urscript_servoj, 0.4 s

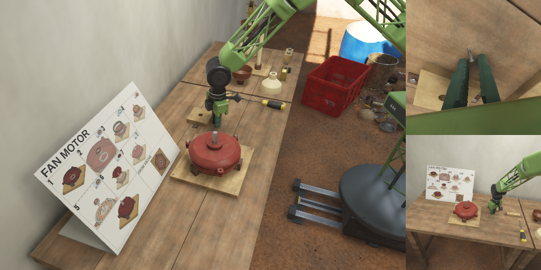R joints 3 51 90 0 40 162, 952 -39 -3, 0 0 -100, -27 96 0, 17. Torso joints 580. Base. Camera 1091 866 728, -7 -76 -65, -100 10 0
servoj([0.0436, 0.8840, 1.5631, -0.0027, 0.6941, 2.8230])
rq_move(214)
set_torso([0.580])
set_base([0.000, 0.000, 0.0000])

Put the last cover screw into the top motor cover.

servoj([0.0439, 0.8851, 1.5638, -0.0025, 0.6915, 2.8228])
rq_move(255)
set_base([0.000, 0.000, 0.0003])
